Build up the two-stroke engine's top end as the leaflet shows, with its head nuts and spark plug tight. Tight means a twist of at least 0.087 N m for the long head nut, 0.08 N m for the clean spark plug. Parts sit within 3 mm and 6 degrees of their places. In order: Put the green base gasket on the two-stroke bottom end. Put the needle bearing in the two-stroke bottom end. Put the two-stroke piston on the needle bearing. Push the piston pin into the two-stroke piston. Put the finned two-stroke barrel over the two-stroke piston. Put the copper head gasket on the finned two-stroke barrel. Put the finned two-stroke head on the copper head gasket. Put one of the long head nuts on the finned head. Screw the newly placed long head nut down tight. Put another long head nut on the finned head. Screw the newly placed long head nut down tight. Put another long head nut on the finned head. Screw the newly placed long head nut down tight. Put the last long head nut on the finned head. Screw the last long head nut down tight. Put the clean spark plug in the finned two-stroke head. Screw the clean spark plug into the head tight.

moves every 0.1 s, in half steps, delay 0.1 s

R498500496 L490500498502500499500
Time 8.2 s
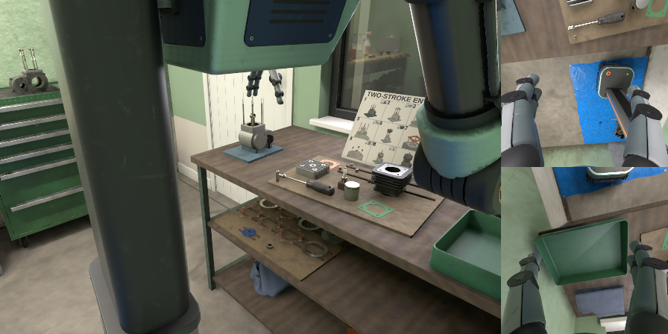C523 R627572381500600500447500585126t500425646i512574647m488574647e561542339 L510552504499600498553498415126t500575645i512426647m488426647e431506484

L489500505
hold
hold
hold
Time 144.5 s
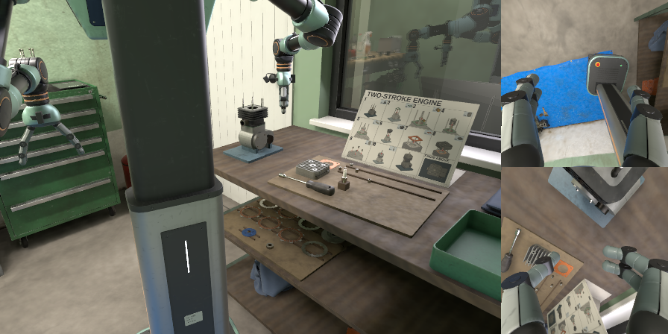C523 R538587592501600496498504600056t500457642i512530631m488530631e554501514 L354586479501600500591499542126t500575645i512426647m488426647e370537397

R598564430502434500500t500512489i500495500m500495500
R595564426504436501500t500510492i500495500m500495500
R584558428506444501500t500507496
R576554430506448501500t500505499i500498500m500498500
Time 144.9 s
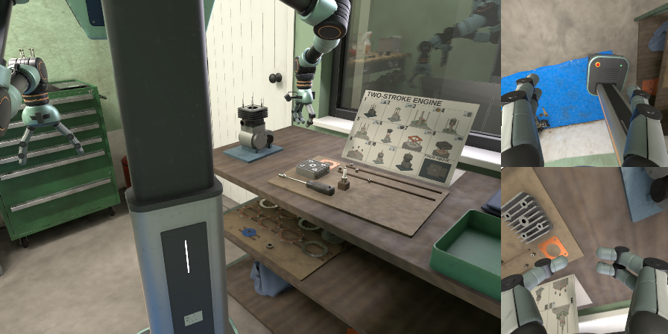C523 R554600581501600496458504591036t500470631i512523631m488523631e557498510 L354586479501600500591500542126t500575645i512426647m488426647e370537397

R561544439506458499500t500505500
R549532449506468499500t500505500
R534518465506478499500t500506499i500497499m500497499 L488504492
R524508475505486497500t500501500i500499500m500499500
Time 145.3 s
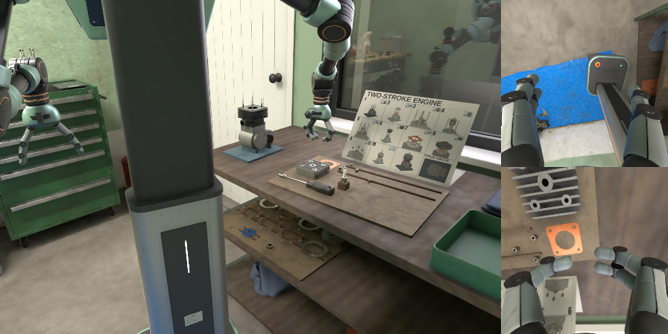C523 R568613568500600499431501572028t500477629i512521631m488521631e558501503 L354586479501600500591500542126t500575645i512426647m488426647e370537397

R512498487t500500501i500501500m500501500
hold
Ri500501500m500501500
hold
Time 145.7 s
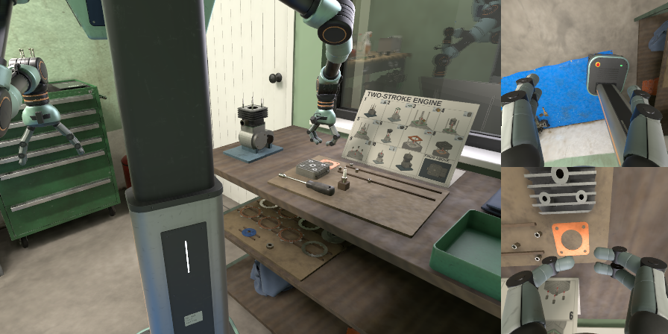C523 R569615567500600500428500569027t500478630i512521631m488521631e558501503 L354586479501600500591500542126t500575645i512426647m488426647e371537397

hold
R505488495t500500499
R505494495 L488508492
R505508495e473560516 L488522492e552548555
R503524495e475576517 L488538492e550566555
R503530495e477580517 L490544492e550576555
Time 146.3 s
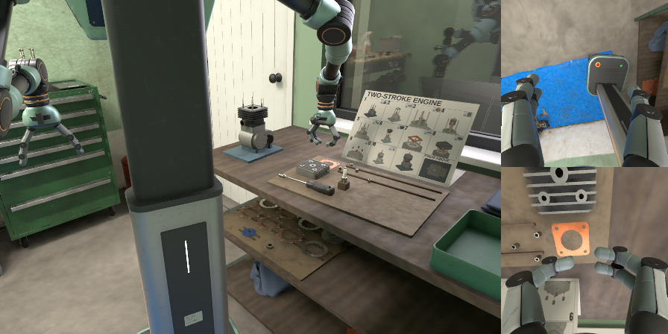C523 R570617567500600500428500569027t500478629i512521631m488521631e558505502 L354589479501600500591500542126t500575645i512426647m488426647e371541397

R503524495e475576517 L489538494e550568555
R505510495e474562515 L488524492e550552555
hold
hold
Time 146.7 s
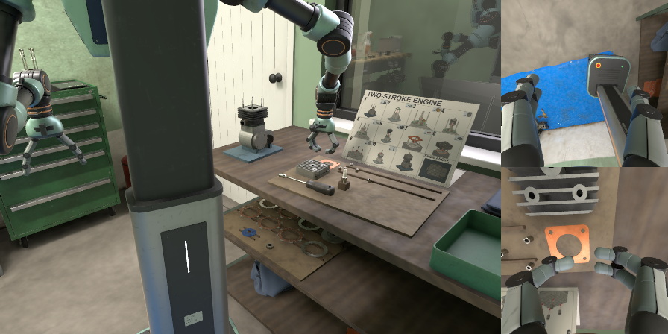C523 R569623567500600500428500569027t500478629i512521631m488521631e558510503 L354594479501600500591500542126t500575645i512426647m488426647e371546398

hold
hold
hold
hold
hold
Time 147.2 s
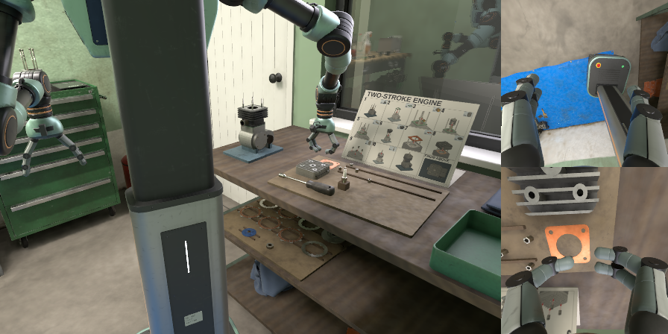C523 R570623567500600500428500569027t500478629i512521631m488521631e558510503 L354594479501600499591500542126t500575645i512426647m488426647e371546398

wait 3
R501512496
R499534496
R495540495502498500500
R499528494
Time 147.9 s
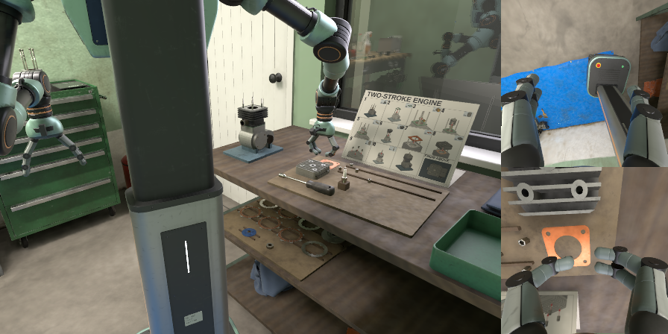C523 R569627567500600500428500569027t500478629i512521631m488521631e555516502 L354594479501600500591500542126t500575645i512426647m488426647e371546397

R501518494502500498500
R501508494
R501500494
hold
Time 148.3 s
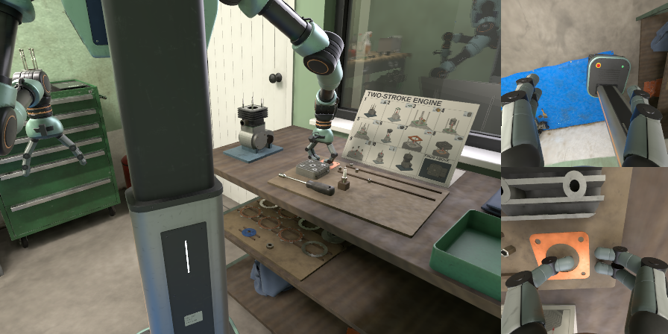C523 R569634567500600500427500569027t500478629i512521630m488521630e550523503 L354594479501600500591500542126t500575645i512426647m488426647e371546397

hold
R505494495
R505498495t500500501 L491504494
R505500495
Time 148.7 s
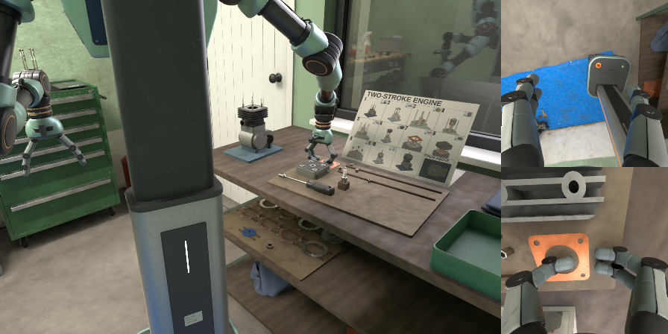C523 R568634567500600500427500569026t500478629i512521630m488521630e550523503 L353595479501600500591500542126t500575645i512426647m488426647e371546398

R503492495m500501501 L489504494
Rt500500501i500501501
R505492497t500500501
Ri500500501
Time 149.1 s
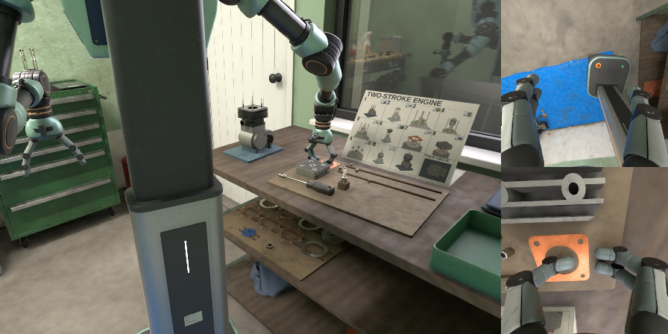C523 R568634567500600500427500569026t500478629i512521630m488521630e550523503 L353595479501600500591500542126t500575645i512426647m488426647e371546398

Rm500500501
hold
Rt500505500i500495500m500495500
hold
Ri500495500m500495500
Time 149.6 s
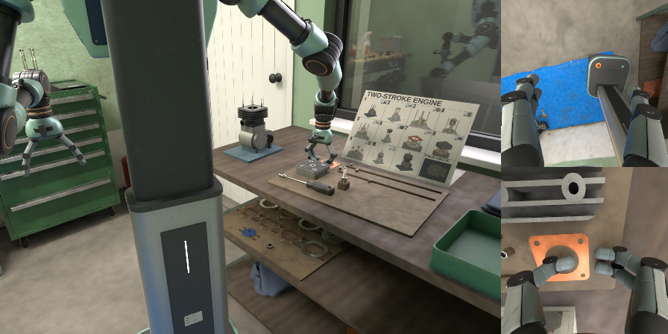C523 R568634567500600500427500569022t500481629i512519631m488519630e550523503 L353595479501600500591500542126t500575645i512426647m488426647e371546398

R505492495t500503500i500495500m500495500
Ri500495500m500495500
Rt500502500i500495500m500495500
Rt500503500i500495500m500495500
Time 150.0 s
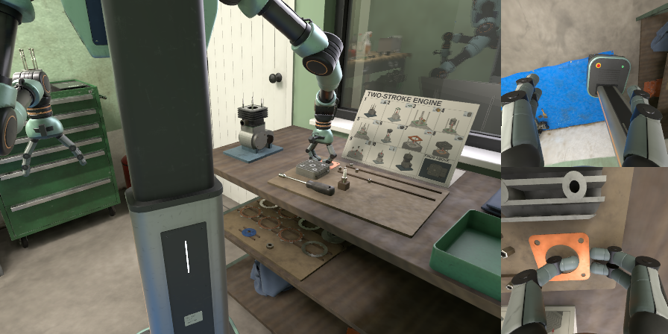C523 R569634567500600500427500569012t500484629i512513630m488513630e550523503 L353595479501600500591500542126t500575645i512426647m488426647e371546398

Rt500504500i500495500m500495500
Rt500499500i500500501m500501500
Rt500501499i500499499m500499499
Rt500503498i500498498m500498498
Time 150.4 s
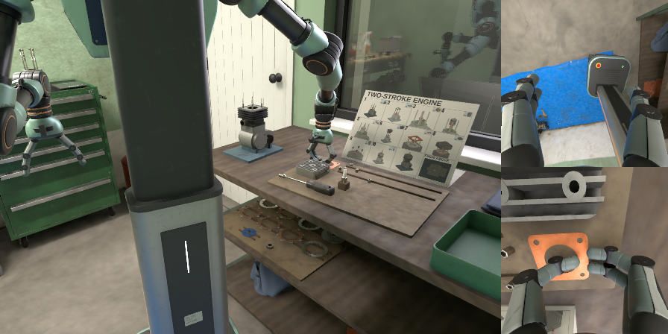C523 R569634567500600500427500569009t500485629i512511631m488511630e550523503 L353595479501600500591500542126t500575645i512426647m488426647e371546398

hold
Ri500497499m500497499
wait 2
R505484495
R505476495
R505472497
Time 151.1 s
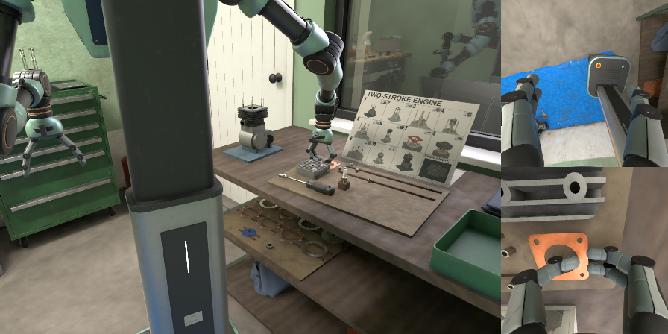C523 R569632567500600500427500569009t500485630i512511631m488510630e551521502 L353595479501600500591500542126t500575645i512426647m488426647e371546398

R504468497
R504456497
R500442500502496498500
R485424515495484497500
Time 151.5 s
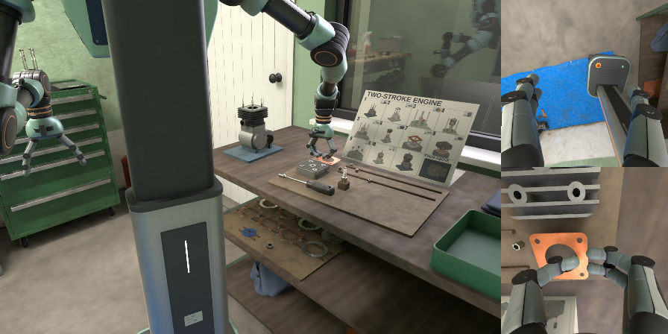C523 R568626567500600500427500568009t500485630i512510631m488510630e556513502 L353595479501600500591500542126t500575645i512426647m488426647e370546398

R466410533489470498500
R450408547487460498500
R441410552487456498500
R437414551489454498500
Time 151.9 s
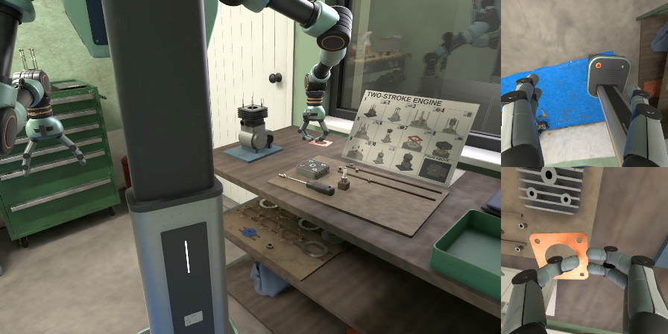C523 R557609576501600490411505546009t500485630i512510631m488510630e558506510 L353595479501600499591500542126t500575645i512426647m488426647e370546398

R436414547494454499500
R435416541500454500500
R433414542504454501500
R432418538507454503500
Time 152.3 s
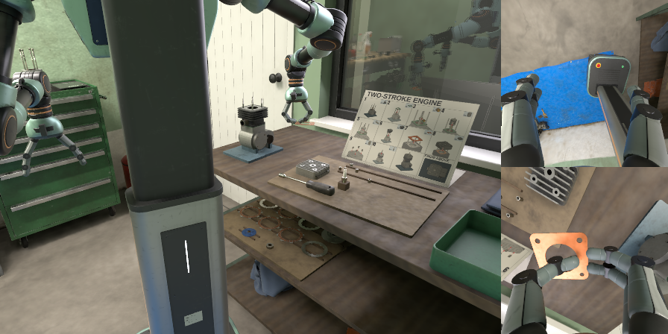C523 R542593587504599488401506513009t500485630i512510631m488510630e555507516 L353595479501600500591500542126t500575645i512426647m488426647e371546398

R429420534509454504500
R427418533509454504500t500504497m500499500
R424420529509454504500
R415432525513452506500
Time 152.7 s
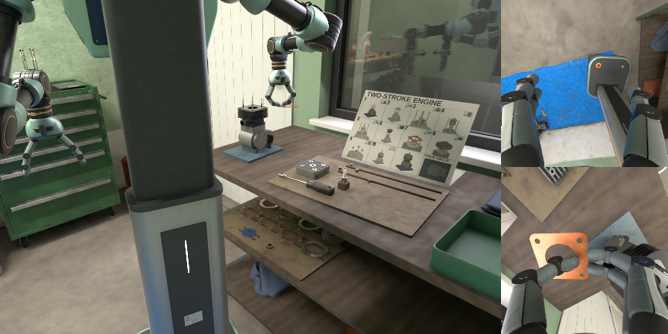C523 R525577596504600493402502479009t500485630i512511631m488510631e551510520 L353595479501600500591500542126t500575645i512426647m488426647e371546397

R410450520516452507500
R402470518509452506500
R399486516505454503500
R407494512500460502500
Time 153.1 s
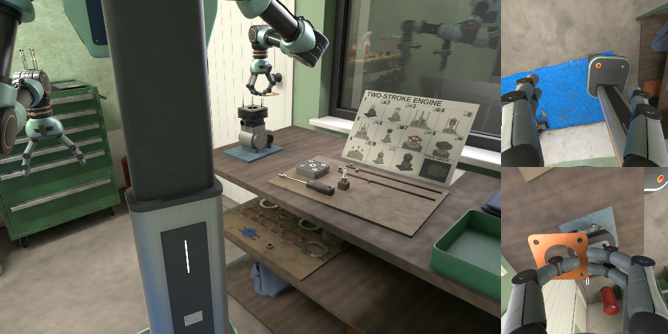C523 R504570601500600500416500446009t500485629i512511631m488511631e537524525 L354594479501600500591500542126t500575645i512426647m488426647e371546398

R424496509500468500500 L488504492
R450498504500478500500
R469498500502486500500
R487500496502494500500
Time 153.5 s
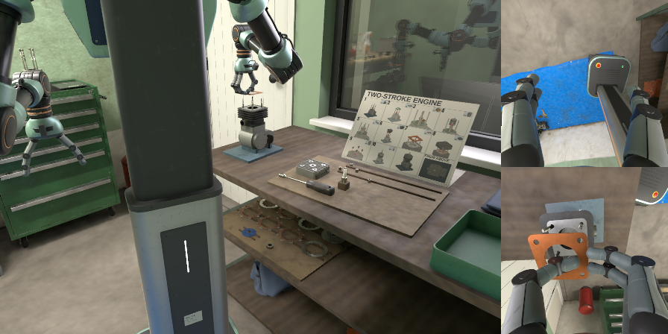C523 R492570603500600500427500432009t500485629i512511631m488511631e523533529 L353595479501600500591500542126t500575645i512426647m488426647e371546397

R497500495
hold
hold
hold
hold
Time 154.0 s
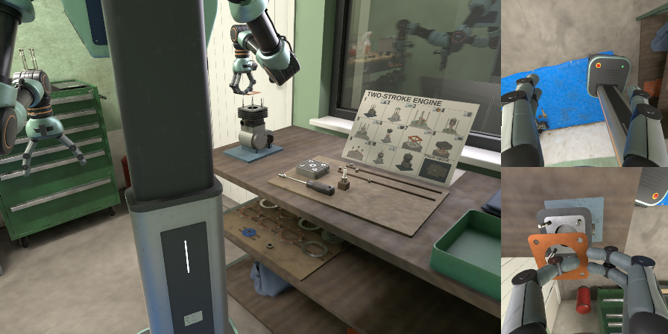C523 R491570603500600500428500431009t500485629i512511631m488511631e522533529 L354594479501600500591500542126t500575645i512426647m488426647e371546397

hold
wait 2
R504500497
hold
hold
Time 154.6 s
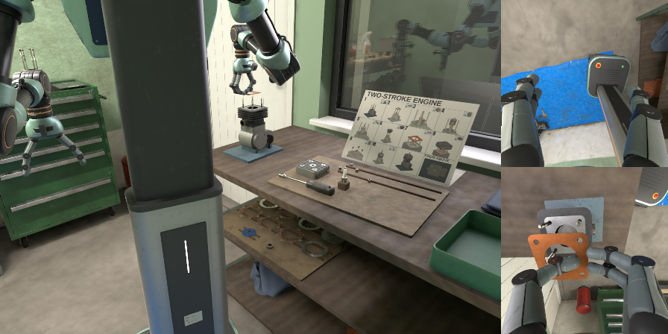C523 R492570603500600500427500431009t500485629i512511631m488511631e523533529 L354594479501600500591500542126t500575645i512426647m488426647e371546397

hold
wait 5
R507506486
R515514481502500500500
R516516480
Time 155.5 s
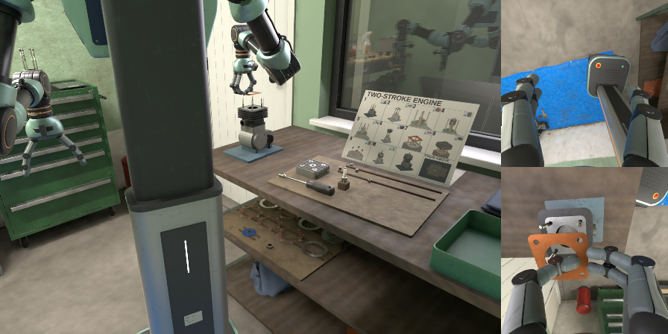C523 R492570602500600500428500431009t500485629i512511631m488511631e524533528 L353595479501600500591500542126t500575645i512426647m488426647e371546397

R513512485
R506510491
R501508496
R499506496
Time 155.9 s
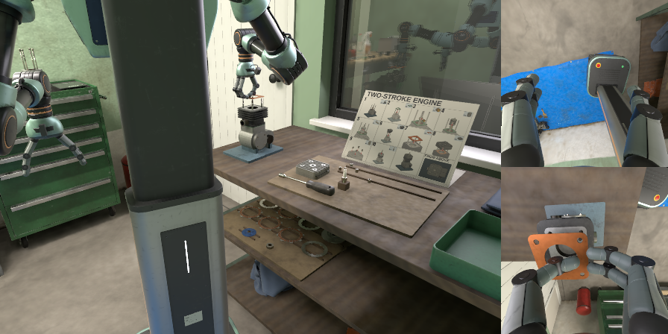C523 R495574600500600501428501431009t500485629i512511631m488511631e527532525 L354594479501600500591500542126t500575645i512426647m488426647e371546397

hold
hold
hold
hold
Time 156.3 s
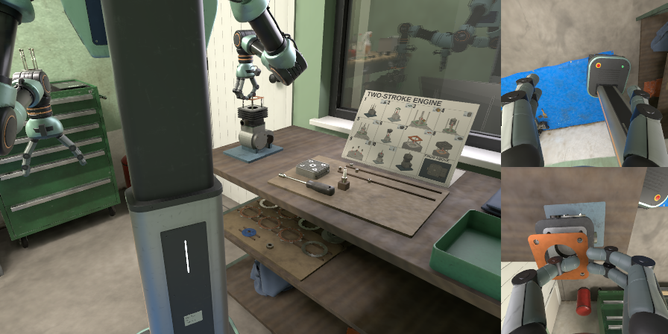C523 R495574600500600501428501431009t500485629i512511631m488511631e527533525 L354594479501600500591500542126t500575645i512426647m488426647e371546397

hold
R501496496502498502500
hold
R501500496
R501504496
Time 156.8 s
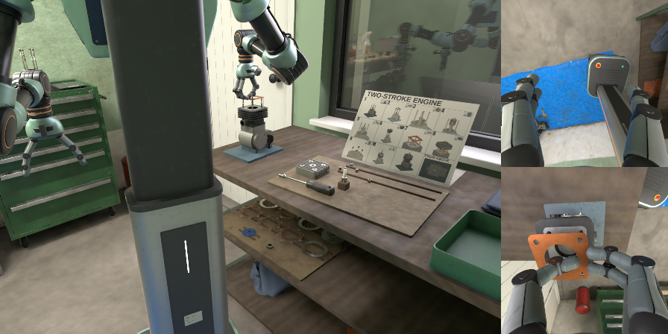C523 R495574600499600501428501430009t500485629i512511631m488511631e528532525 L354595479501600500591500542126t500575645i512426647m488426647e371546397

R501506496
R501506496
R499508494
R501506494
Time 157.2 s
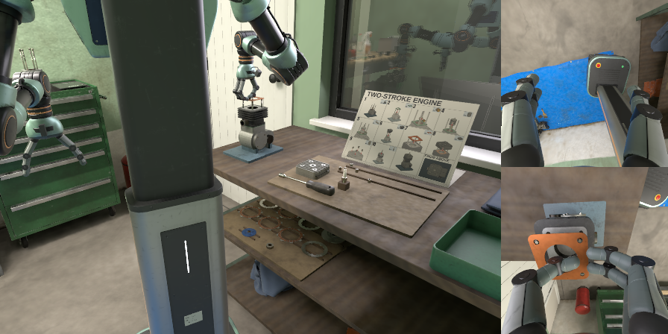C523 R495576600499600501428500430009t500485629i512511631m488511631e528533524 L354595479501600500591500542126t500575645i512426647m488426647e371546397

R501502496
hold
hold
hold
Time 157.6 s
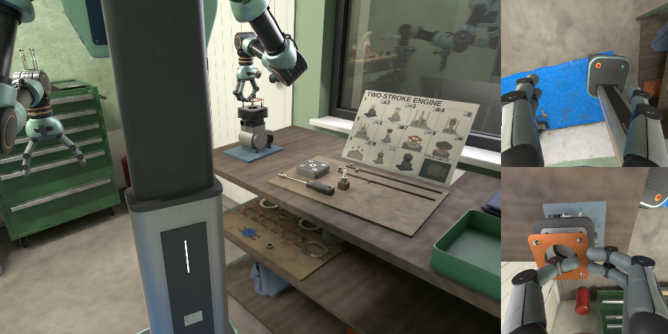C523 R495576600499600501428500430009t500485629i512511631m488511631e528533524 L354594479501600500591500542126t500575645i512426647m488426647e371546397

hold
R499498496
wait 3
R501500496
R501506496
R501510496
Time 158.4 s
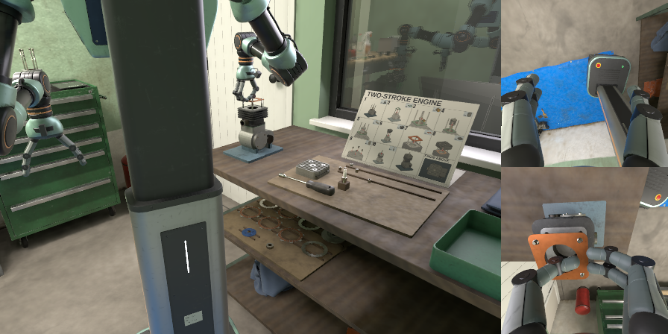C523 R495577600499600501428501430009t500485629i512511631m488511631e527533524 L354594479501600500591500542126t500575645i512426647m488426647e371546397

R499510496
R499508496
R501508496
R501510496
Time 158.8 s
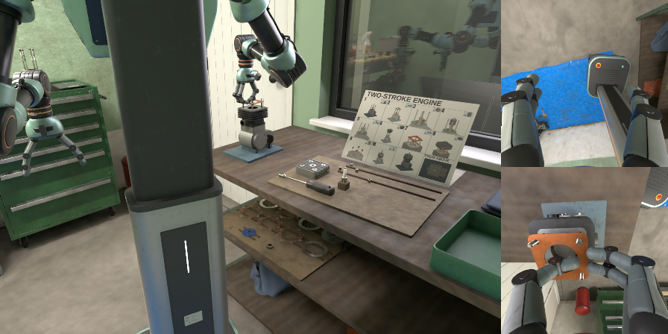C523 R495579600499600501428500430009t500485629i512511631m488511631e527534523 L354594479501600500591500542126t500575645i512426647m488426647e371546397

R501510496
R501510496
R501510496
R499510496
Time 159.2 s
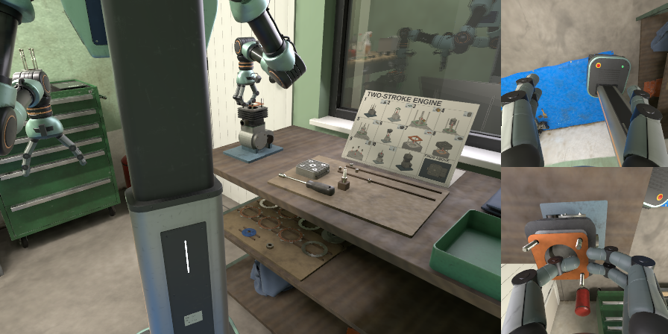C523 R495582600499600501428500430009t500485629i512511631m488511631e526535523 L353594479501600500591500542126t500575645i512426647m488426647e371546397

R499508496
R501508496
R501510494
R501508494
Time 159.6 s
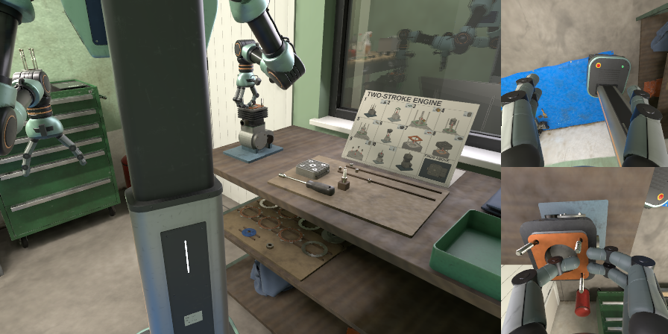C523 R494584600499600501428500430009t500485629i512511631m488511631e525536522 L354594479501600500591500542126t500575645i512426647m488426647e371546397

hold
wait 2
Rt500502499i500498499
Rt500501500i500499500m500499500
Rt500498500i500502500m500502500
